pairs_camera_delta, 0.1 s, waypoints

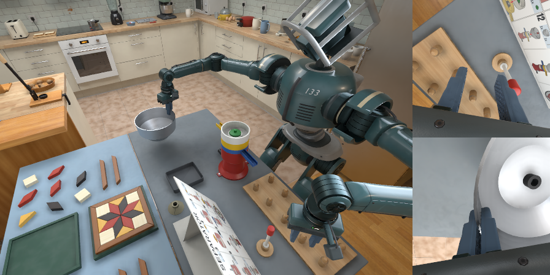R -205 -141 1151, -3 81 59, -66 42 -62, 3. L 260 275 556, 2 77 64, -96 -17 23, 38. Base. Camera 779, -4 -77 -64

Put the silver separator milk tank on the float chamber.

R: position x=+46 y=-20 z=-55 rotation rx=-0.7 ry=-6.7 rz=-5.5 grip=-2 | L: position x=+0 y=+0 z=+0 rotation rx=+0.1 ry=+0.3 rz=+0.2 | base forward=+0 left=+0 turn_left=+0.0
